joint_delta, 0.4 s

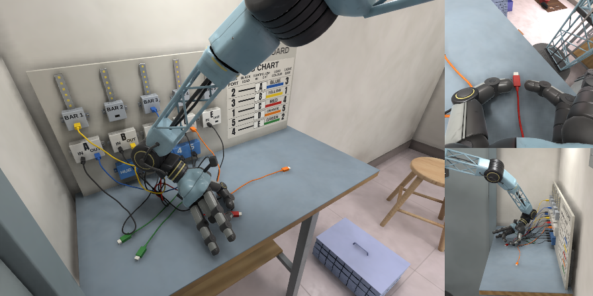R joints -18 98 35 56 123 -92 82, 583 257 18, -39 -67 -63, -91 39 14, 20, tips 0 -23 158, 30 125 157, 0 20 160, -30 125 157. Torso joints 773. Camera 146 393 505, 83 -22 -51, -27 -96 -3

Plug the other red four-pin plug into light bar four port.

R499511500482503499498501t500499500i500500500m500500500r500501500
